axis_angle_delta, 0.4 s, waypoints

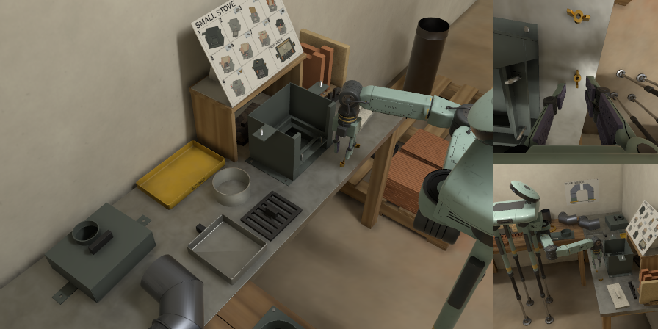R 660 -263 75, 0 0 -100, -99 -15 0, 34. Base. Camera 67 883 1266, 48 -52 -71, -76 -65 -4

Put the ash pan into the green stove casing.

position: -0.4 -0.1 -5.3; rotation: -0.48 -0.87 -0.08 0.6
base: 0.0 0.0 0.0
